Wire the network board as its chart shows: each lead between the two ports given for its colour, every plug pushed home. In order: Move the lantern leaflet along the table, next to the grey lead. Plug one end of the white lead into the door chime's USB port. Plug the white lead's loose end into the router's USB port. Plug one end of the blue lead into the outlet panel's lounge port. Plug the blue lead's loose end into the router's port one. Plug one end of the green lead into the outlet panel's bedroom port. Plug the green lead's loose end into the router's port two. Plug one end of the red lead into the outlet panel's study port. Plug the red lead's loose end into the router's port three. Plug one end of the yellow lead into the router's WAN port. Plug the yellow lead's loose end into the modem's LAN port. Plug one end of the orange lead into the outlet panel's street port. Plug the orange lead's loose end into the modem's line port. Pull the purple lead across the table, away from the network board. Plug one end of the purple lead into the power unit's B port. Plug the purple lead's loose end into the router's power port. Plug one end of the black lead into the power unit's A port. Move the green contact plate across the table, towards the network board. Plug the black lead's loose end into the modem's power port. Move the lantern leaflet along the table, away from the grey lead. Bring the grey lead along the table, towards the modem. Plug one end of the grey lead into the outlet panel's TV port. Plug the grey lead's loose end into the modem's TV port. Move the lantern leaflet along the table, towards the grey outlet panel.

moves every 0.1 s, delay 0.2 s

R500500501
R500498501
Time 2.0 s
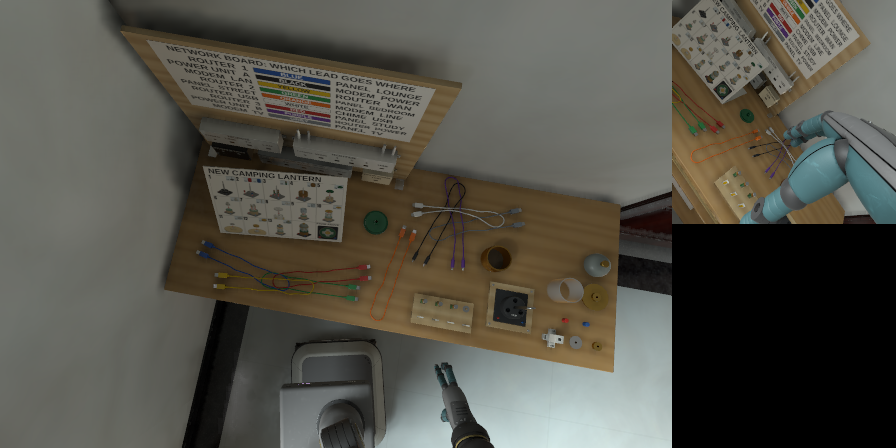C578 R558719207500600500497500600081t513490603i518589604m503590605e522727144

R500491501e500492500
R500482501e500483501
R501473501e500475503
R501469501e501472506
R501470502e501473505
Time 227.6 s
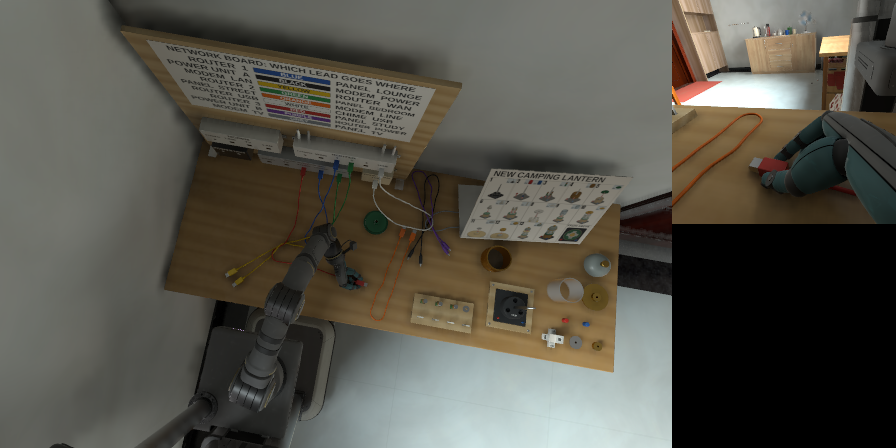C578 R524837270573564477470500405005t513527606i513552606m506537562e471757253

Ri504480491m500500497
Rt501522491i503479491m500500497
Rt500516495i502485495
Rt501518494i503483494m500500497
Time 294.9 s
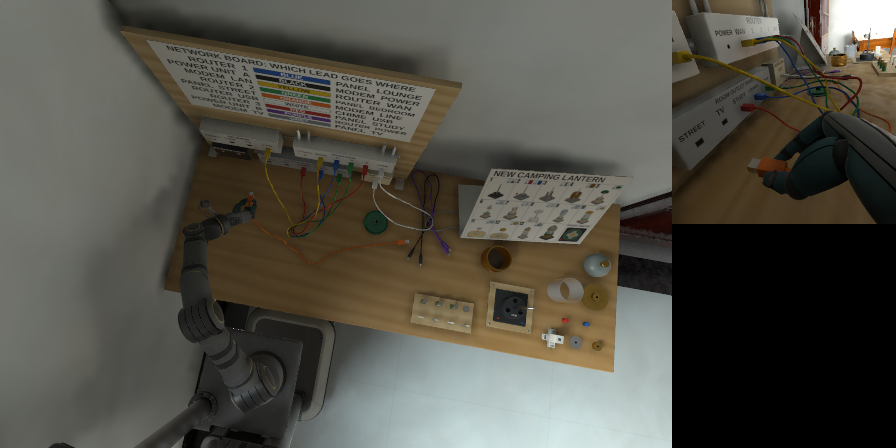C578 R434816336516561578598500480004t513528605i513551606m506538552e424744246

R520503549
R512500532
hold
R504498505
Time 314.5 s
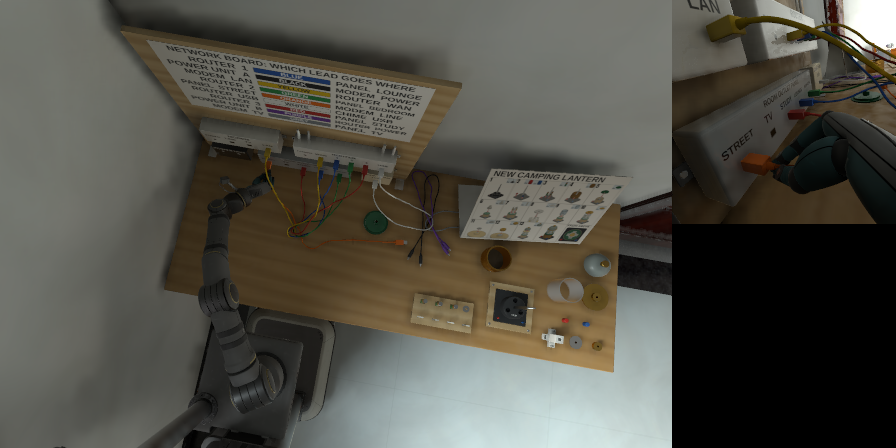C578 R448822362517550585599490486000t508539602i514541605m506537553e427766258

R503499499t505484502i499517500m500498507
R501496492t505484502i498518501m500500506
R499492482t502491501i499514501m500500502e492479489
R495488468i499504500m499500502e488467482
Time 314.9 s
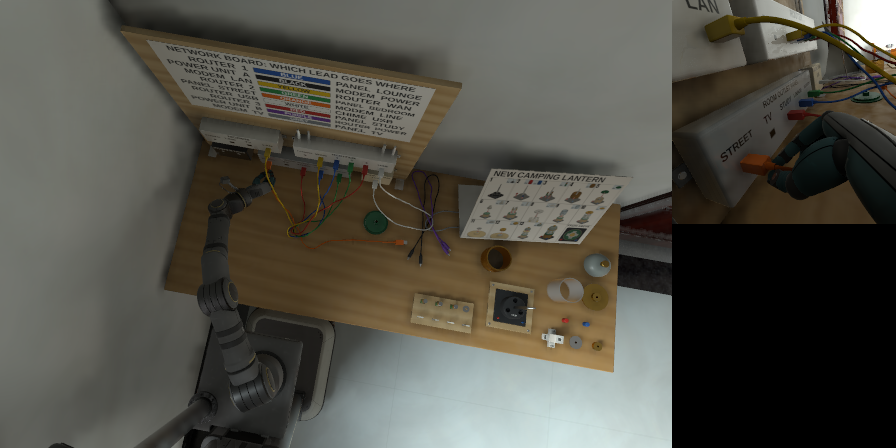C578 R448822362517550585598490486000t510531603i514544604m506537557e427765258

R492486458t499500500i500499500m499500501e487461476
R492486452t499501500e489459473
R492487453
R495491466
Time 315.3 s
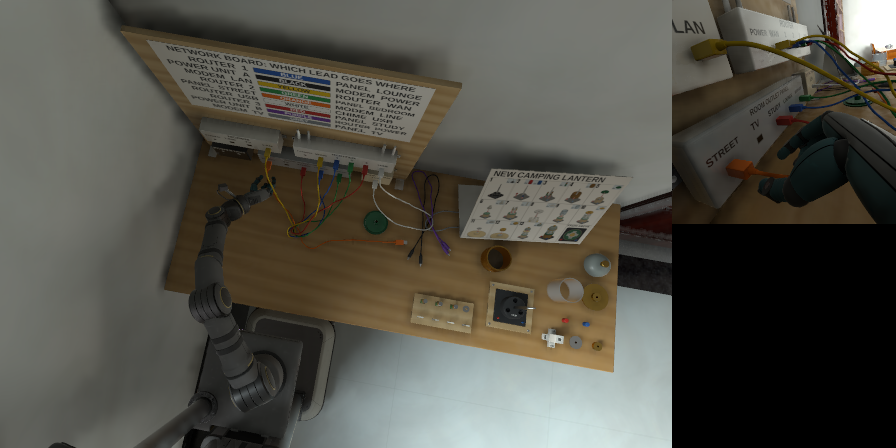C578 R447819354517549585599490486015t513520605i513560605m505536562e424756253

hold
hold
hold
hold
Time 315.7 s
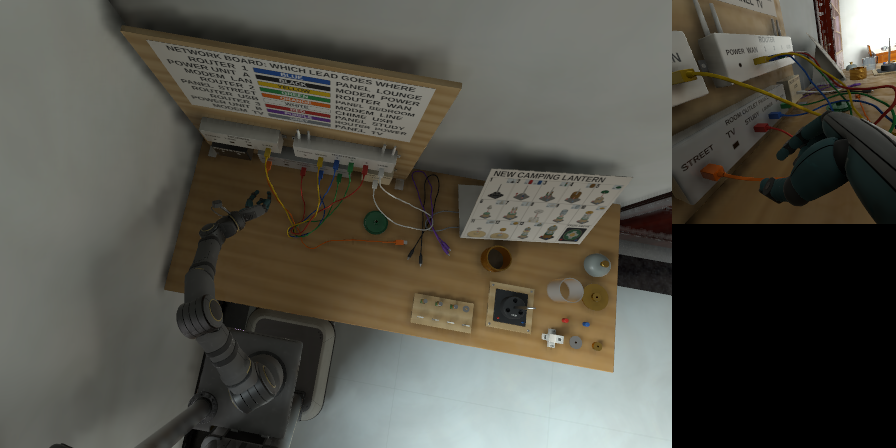C578 R445815341517549585599490486014t512521605i513558605m505536562e422746246

R497498478
R493497456
R489495438
R489492434
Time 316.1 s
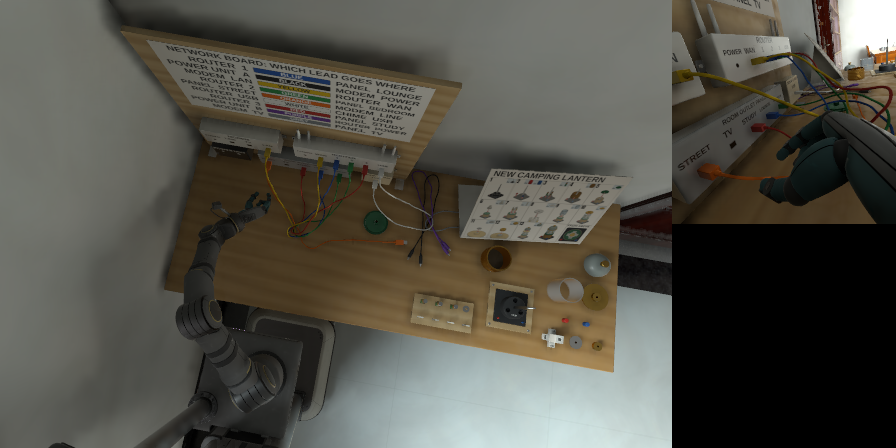C578 R444815339517550585599490486014t512521605i513558605m505536562e422745245

R490482440
R491469447
R493458457
R495455466
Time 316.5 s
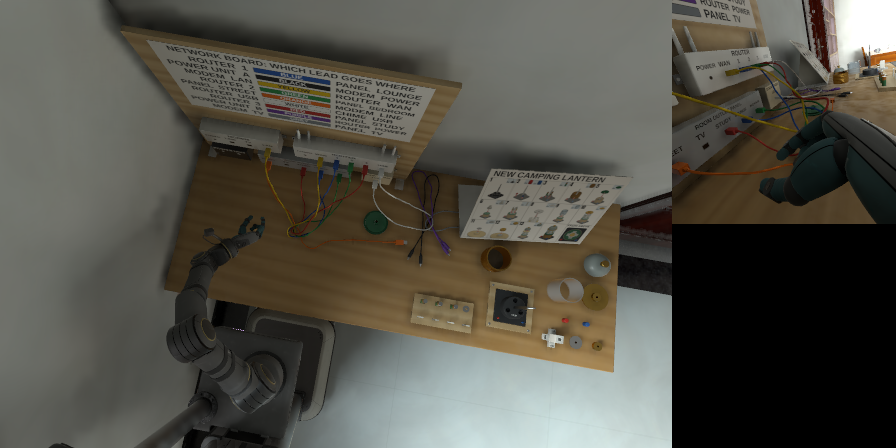C578 R440812318517549585599490486014t512521605i513558605m505536562e421735234

R498466479
R499481490
hold
hold
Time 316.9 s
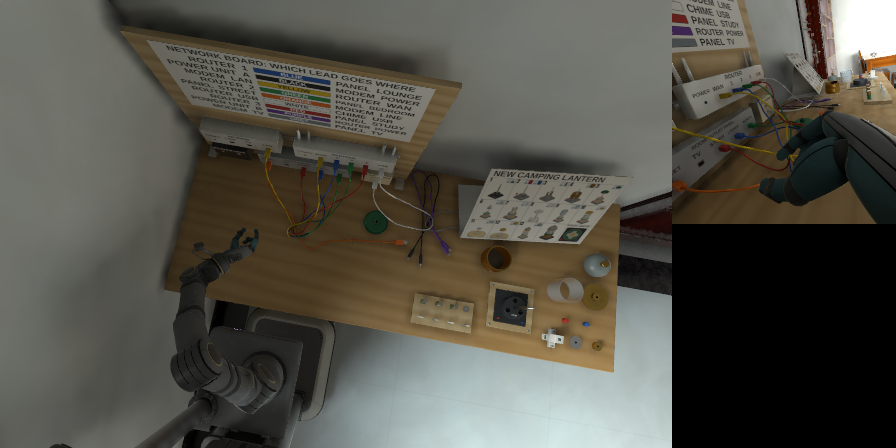C578 R438799307517550585599490486014t512521605i513558605m505536562e429725222

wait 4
R501500501
hold
hold
B499497500
B495488500
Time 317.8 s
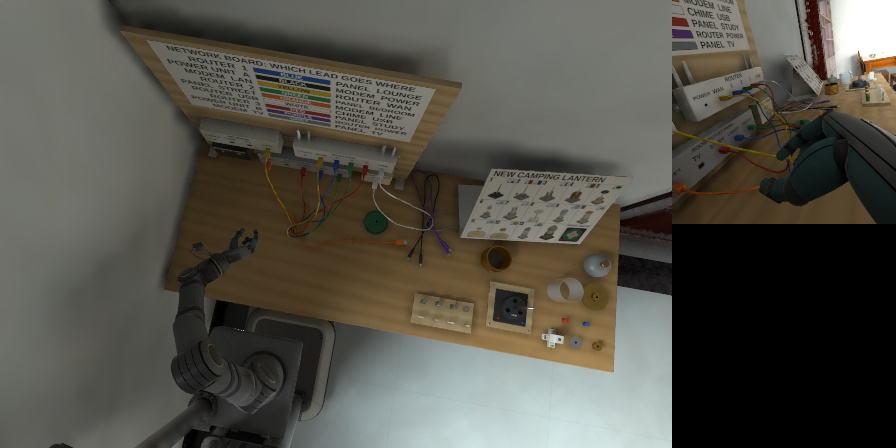C578 R438798307517550585598490486014t512521605i513558605m505536562e429724221

R501500500 B489475500
B483462500
B478451500
B475444500
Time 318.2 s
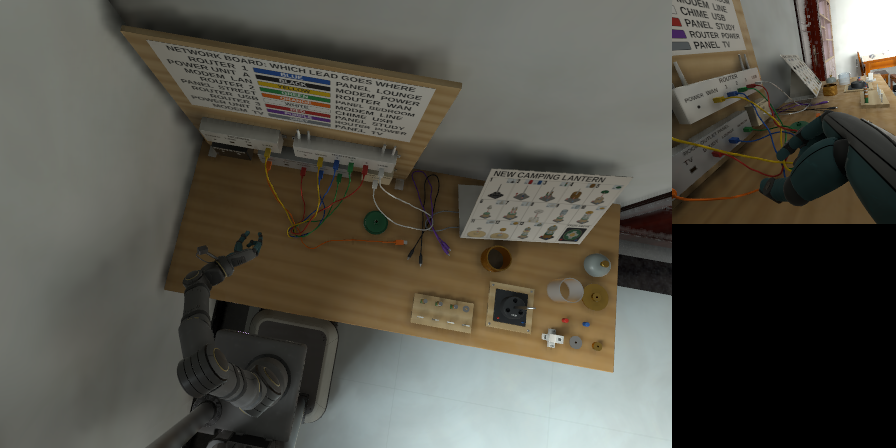C578 R443798303517550585598490486014t512521605i513558605m505536562e433724218

B474439500
B474439500
B475441501
B477448501
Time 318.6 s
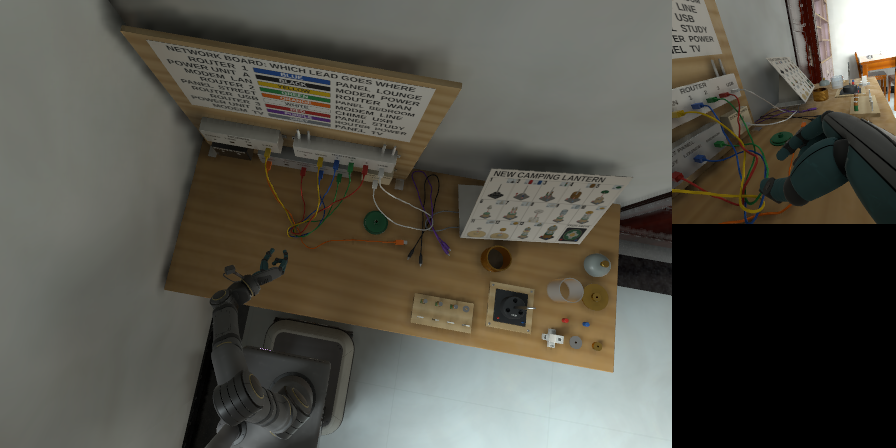C578 R464798289517550585598490486014t512521605i513558605m505536562e452724205

B481457500
B486470500
B493483500
hold
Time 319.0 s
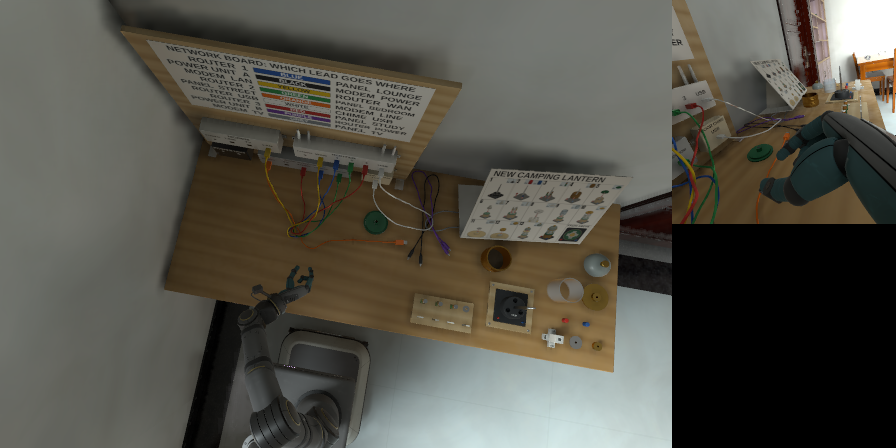C578 R481798277517549585599490486014t512521605i513558605m505536562e471724192

hold
hold
hold
R501499502500499500500
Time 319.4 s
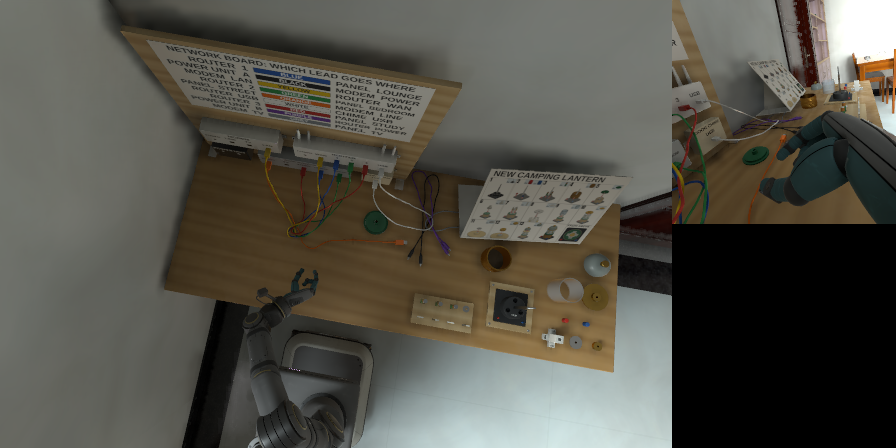C578 R483798276517550585599490486014t512521605i513558605m505536562e475724189

R497495515503492499500
R492489529505485499500
R489485538507479498500
R487484540507477497500
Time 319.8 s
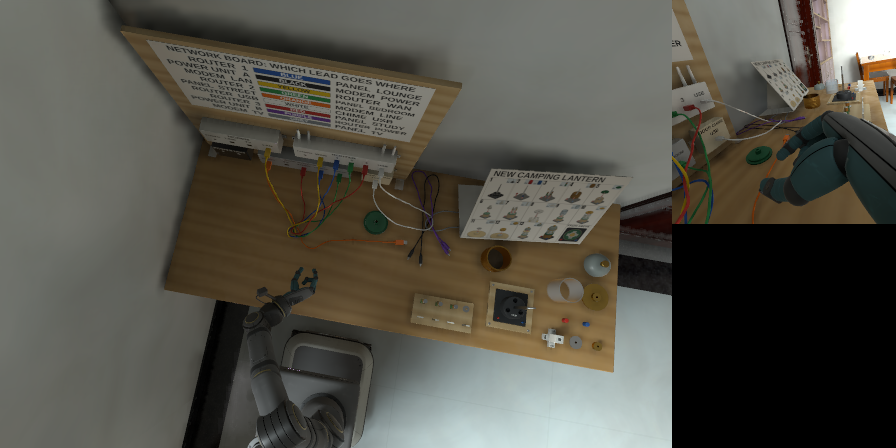C578 R483797278514548586599490490014t512521605i513558605m505536562e475724190

R486485537506476496500
R484486535505475495500
R484488531503475495500
R484490527502475494500
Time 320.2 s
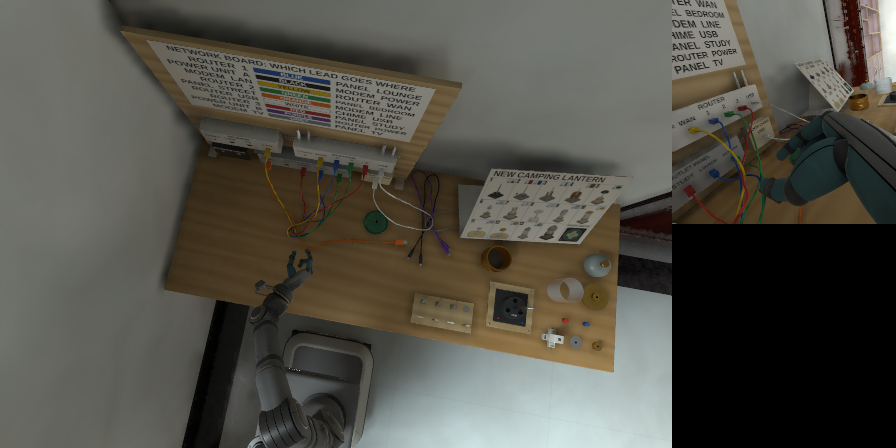C578 R478793289496542590598487511014t512521605i513558605m505536562e475724191

R484494523500475493500
R485496520499475491500
R487499517497476490500
R489502514496477489500
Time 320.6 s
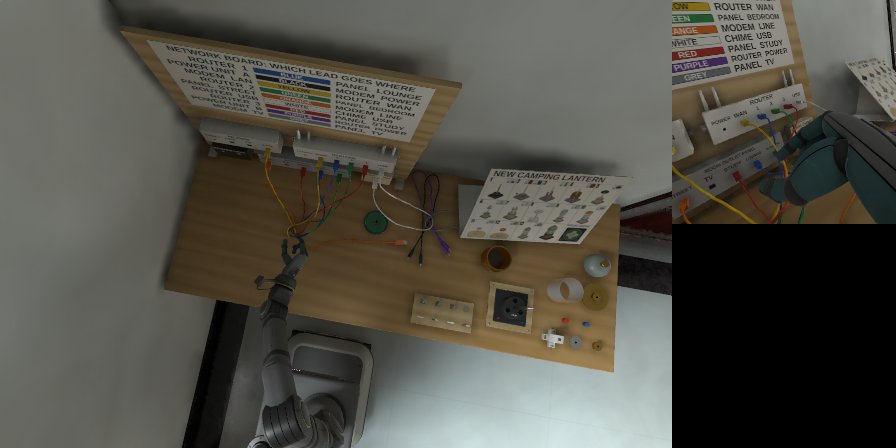C578 R471789300471542586589479541014t512521605i513558605m505536562e477725193

R492506510495478488500
R495509507494479487500
R499512504492480486500
R502513502491482485500
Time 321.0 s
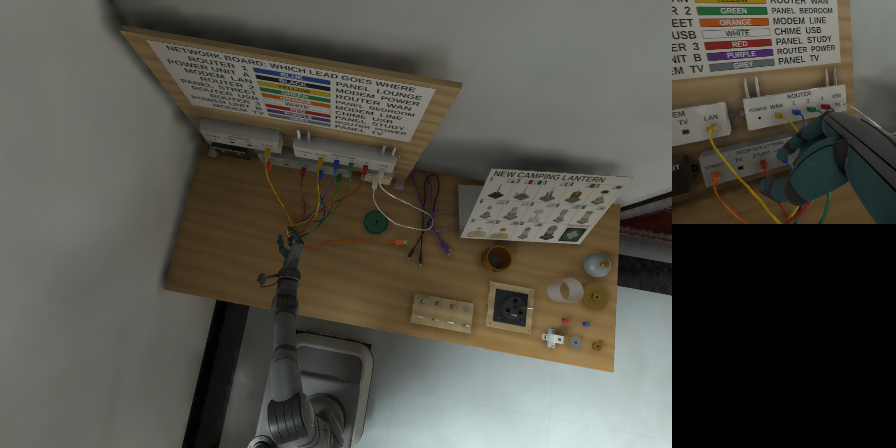C578 R466791304456550574572470563014t512521605i513558605m505536562e479725194

R507516499490483484500
R510517497490484483500
R515520496490485482500
R519520495489487482500
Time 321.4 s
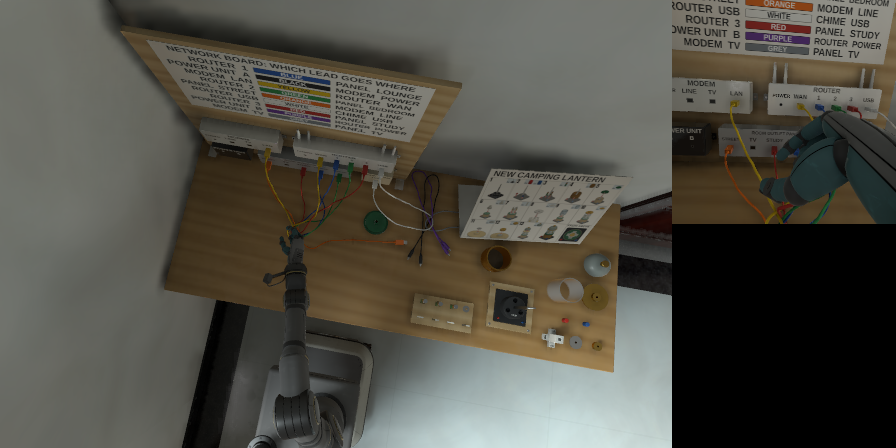C578 R467796304452565559552467579014t512521605i513558605m505536562e482725196

R523521494489488481500
R528521492489490480500
R532521491489491479500
R535520491489492479500
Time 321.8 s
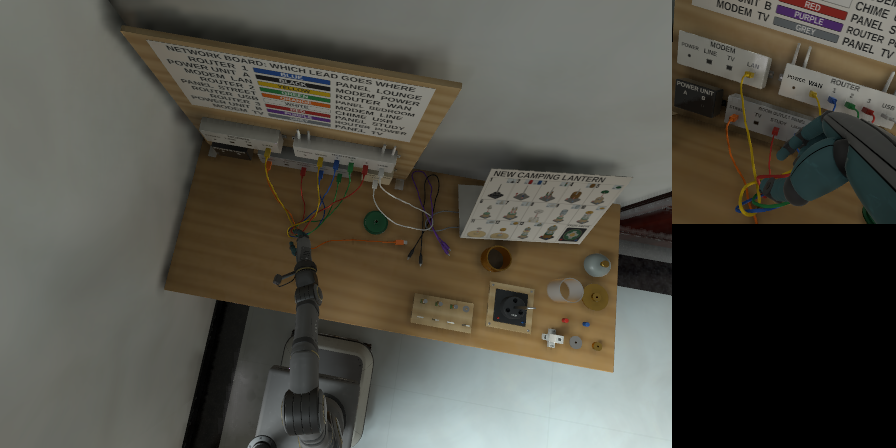C578 R473803302460581543532468589014t512521605i513558605m505536562e486725197

R539518490489493479500
R542516490489494478500
R546514490489496477500
R548513490489497477500
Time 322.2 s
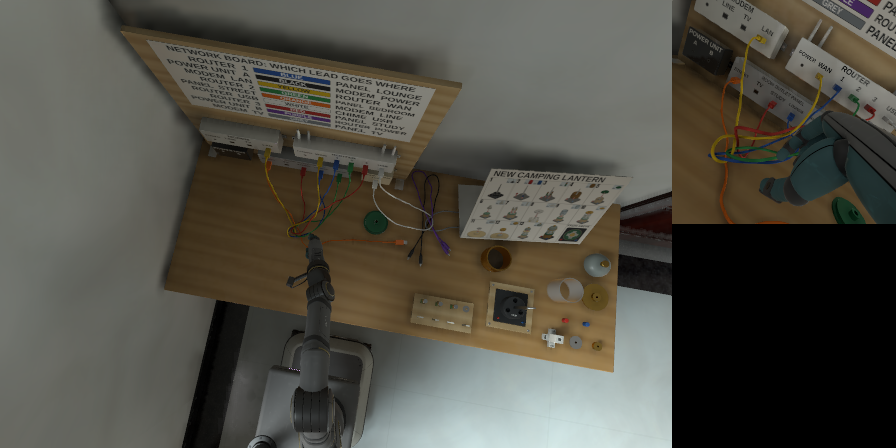C578 R485810298478593529516474595014t512521605i513558605m505536562e491725198

R551510490490497477500
R553508489491498477500
R554504490492498476500
R555502490492499476500
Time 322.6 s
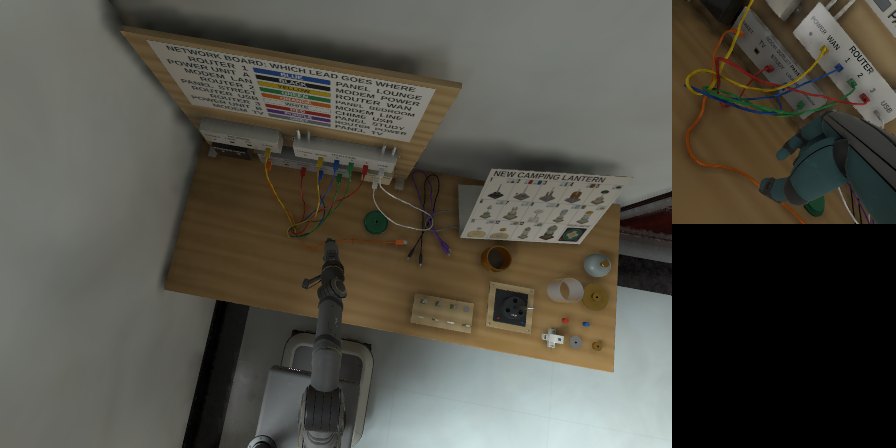C578 R502815294502599517507483598014t512521605i513558605m505536562e496725198

R556499490492500476500e501501501
R558496490493501476500e500501502
R558492491494501475500
R557489492494501475500
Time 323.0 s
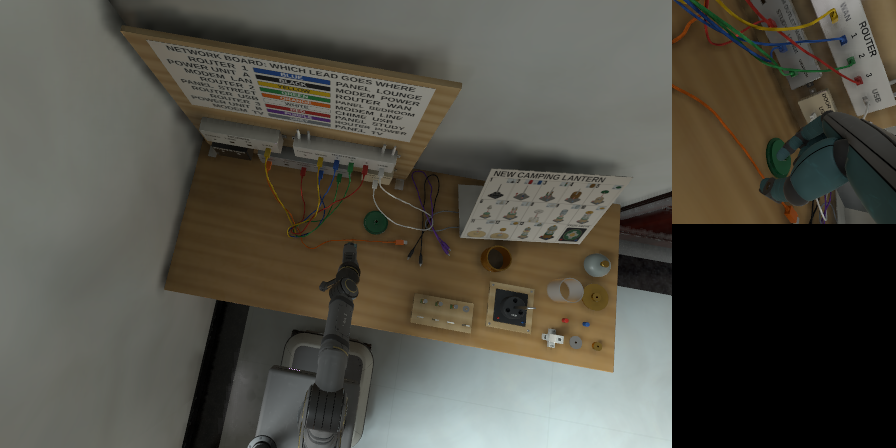C578 R519816291525596509502490599014t512521605i513558605m505536562e497726199

R556487495495501475500
R556487501496501475500
R551494517497501478500
R544504533498500483500
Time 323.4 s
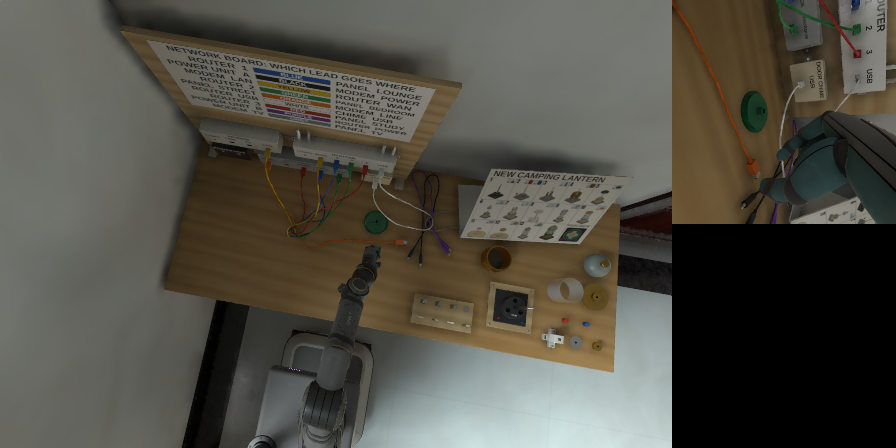C578 R541812287554584501501497600014t512521605i513558605m505536562e496726200

R531517545498500490500
R519524546499500495500
R508521534
hold
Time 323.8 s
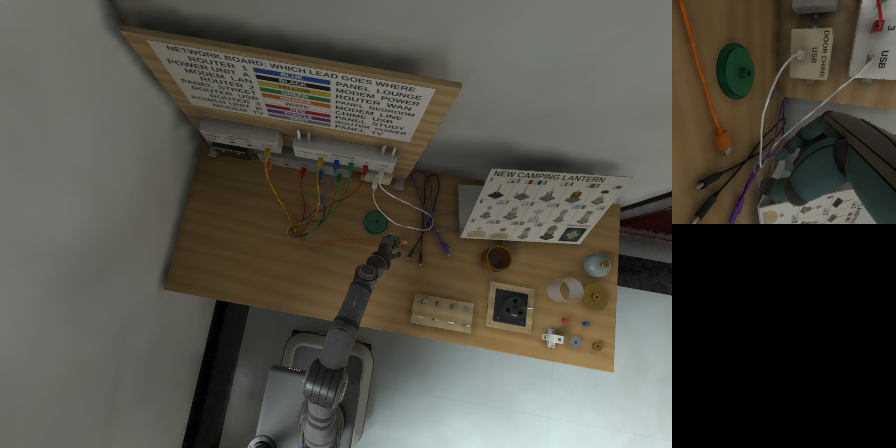C578 R555813297569572499501500600014t512521605i513558605m505536562e497733210

hold
hold
hold
R502513501
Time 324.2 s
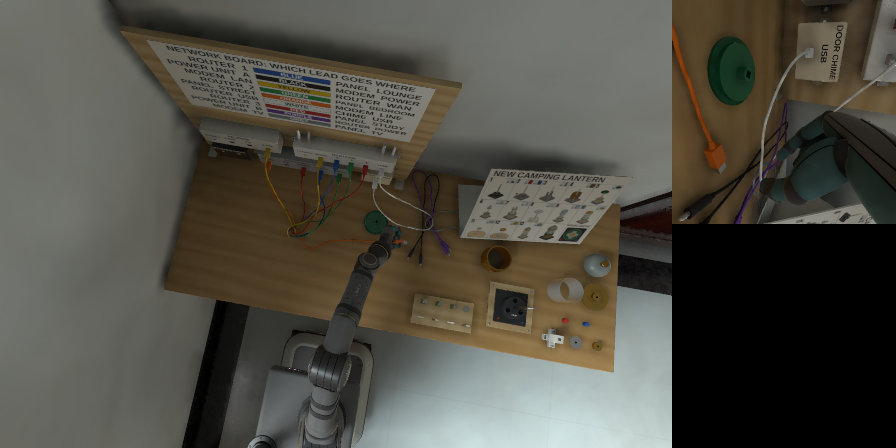C578 R557817304570572498502501600014t512521605i513558605m505536562e500741217

R504525500500501500500
R505536500500502500500
R505537500e494523517
R504534500501502500500
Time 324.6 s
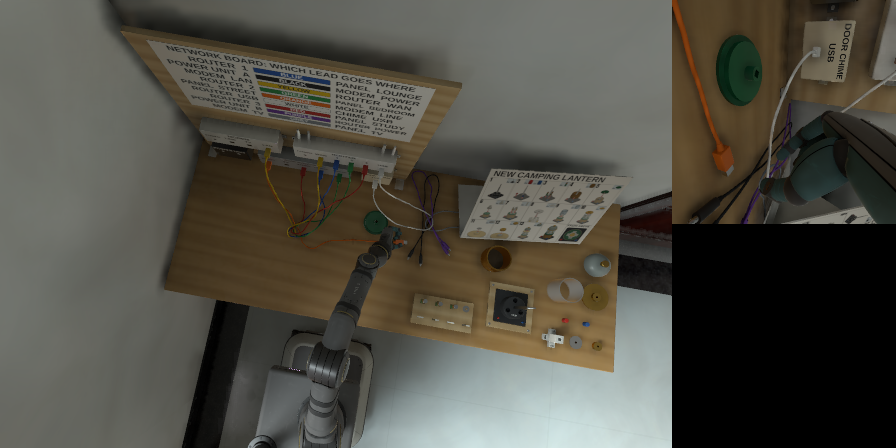C578 R557822304570572498502500600014t512521605i513558605m505536562e499743218

R504529500
R504522500
R503516500500500500500
R502509500
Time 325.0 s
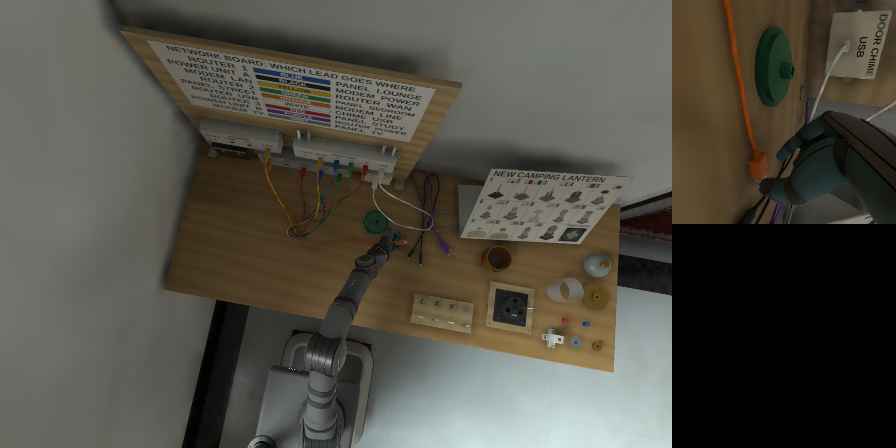C578 R559833304570572497504500600014t512521605i513558605m505536562e497750223

hold
R501501500
hold
hold
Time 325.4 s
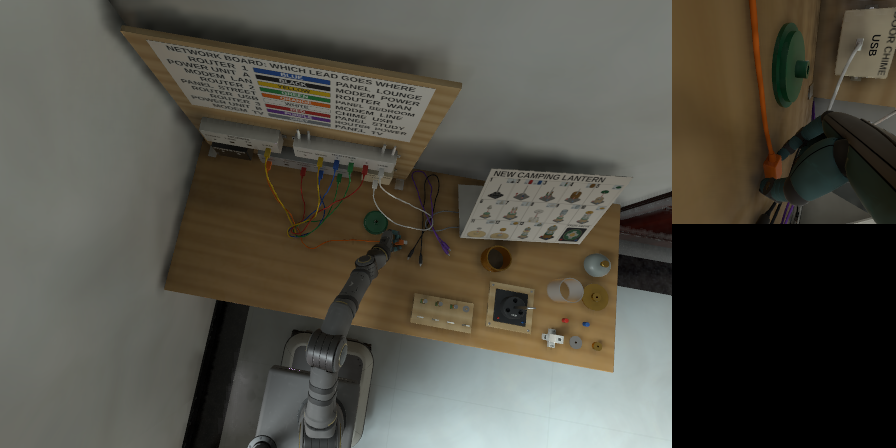C578 R559837304570572497504500600014t512521605i513558605m505536562e498753225

Rt500505500i500496500
hold
Rt500505500i500495500
Rt500505500i500495500
Rt500505500i500495500
Rt500501500i500497500
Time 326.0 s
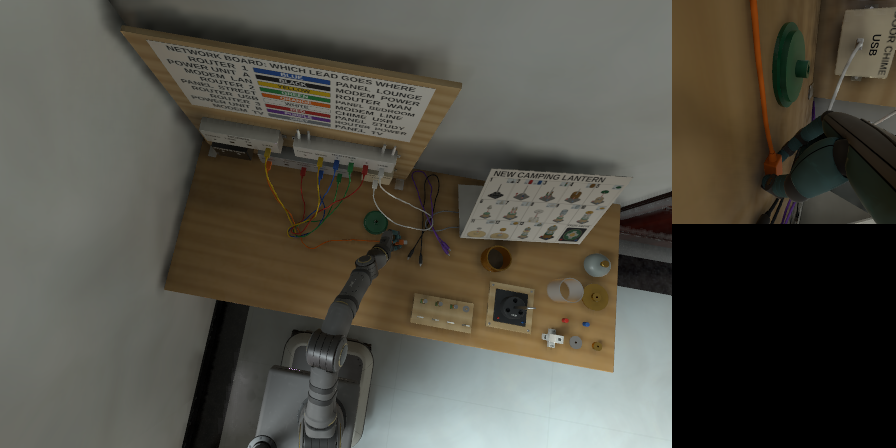C578 R559837304570572497504500600008t513525605i513555605m505536562e498753225

Rt501507498i501493498
Rt502515494i503486494m500500498
Rt502521492i503481492m501500497
hold
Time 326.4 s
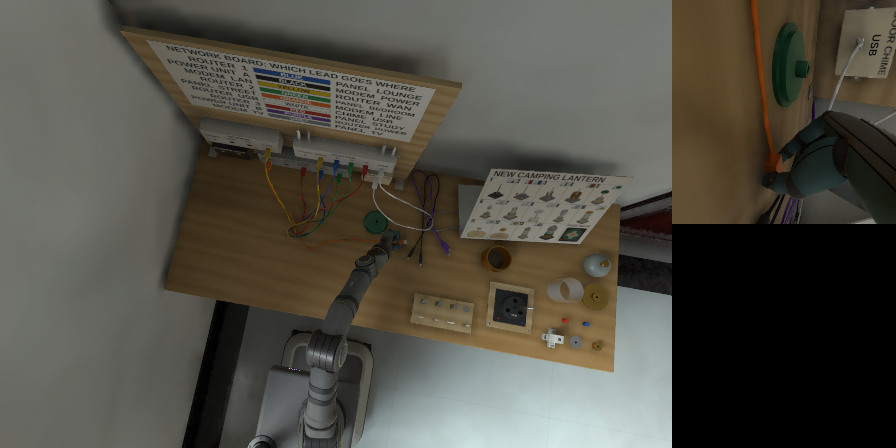C578 R559837304570572497504500600004t513528605i513552605m505536562e498753225

Ri503481492m500500497
hold
Rm500500497
hold
R498494497
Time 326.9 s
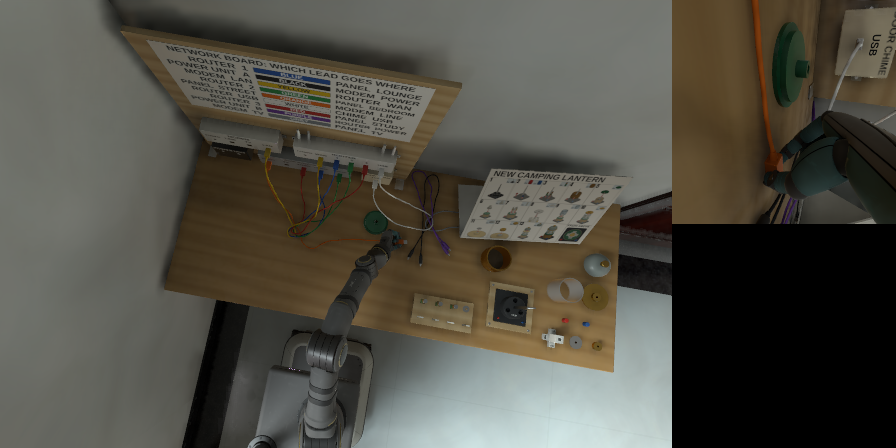C578 R559837304570572497504500600003t513528604i513551605m505536558e498753225

R495483491m500500497
R488469483
R479458475
R466457473
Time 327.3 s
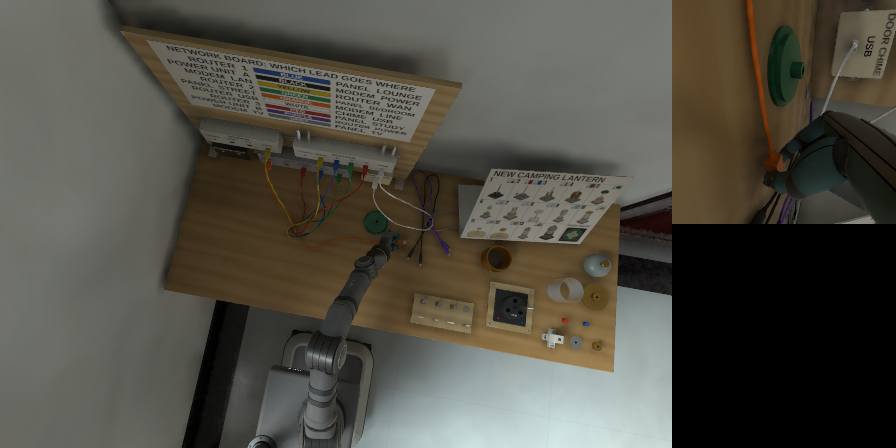C578 R558834303570572497504500600003t513529604i513551605m506536555e497751224

R452465476m500501499
R441476480
R435485484
R432489486
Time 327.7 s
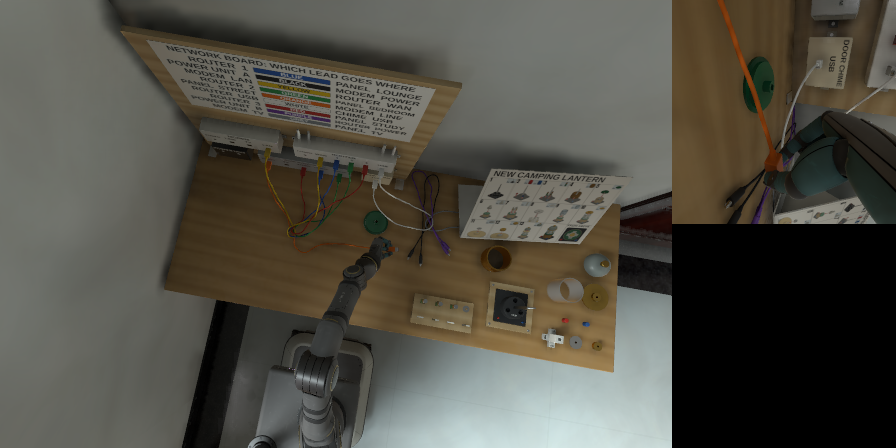C578 R547821295570572498504499600003t513529604i513551605m506537553e492738214

R431490487
R430491487
R430490488
R431491490
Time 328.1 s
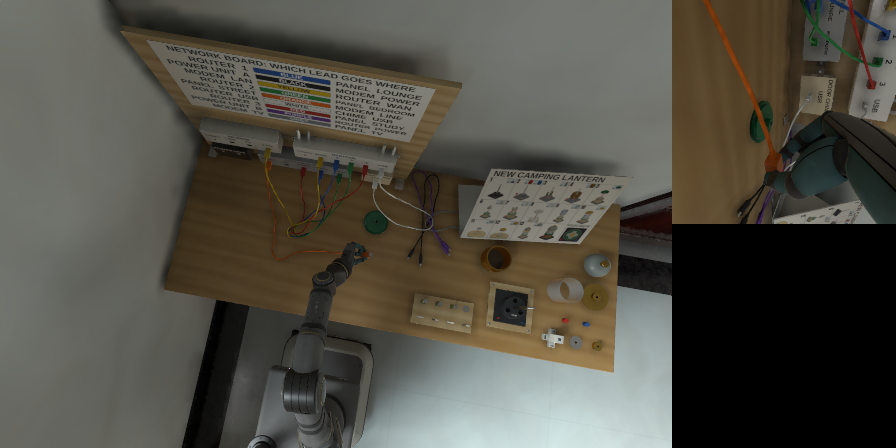C578 R524817290570572498504499600003t512529604i513551605m506537553e485731206

R431490494
R432490499
R431489505
R432489509
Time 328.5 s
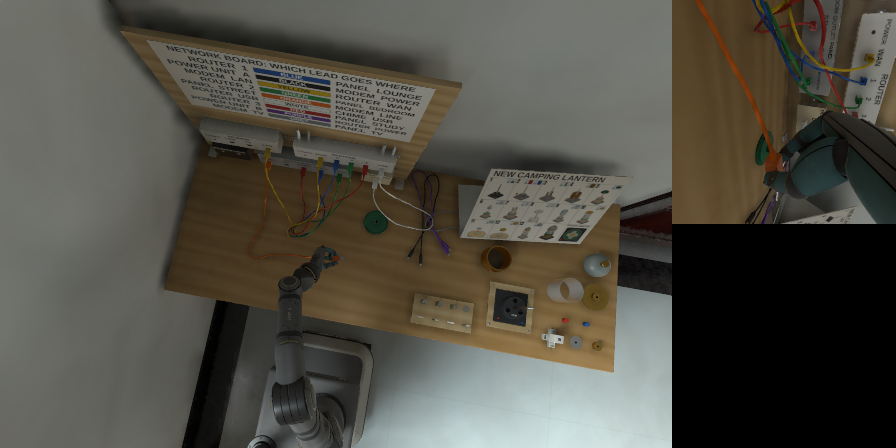C578 R501813287570572497504499600003t512529604i513551605m506537553e480729202

R431489511
R432490511500500502500
R432489511500500503500
R433488511503500505500
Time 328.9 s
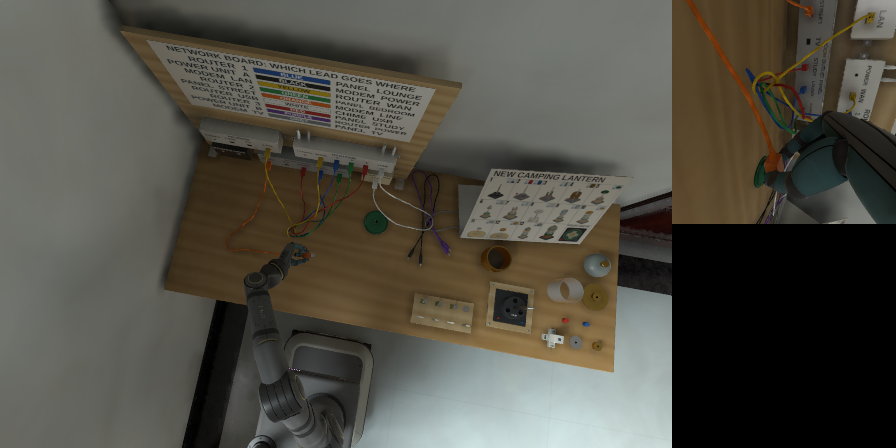C578 R478810290570572497504500600003t512529604i513551605m506537553e474732204

R435486513508500505500
R440485515514499504500
R449484516519499502500
R456484517522498501500
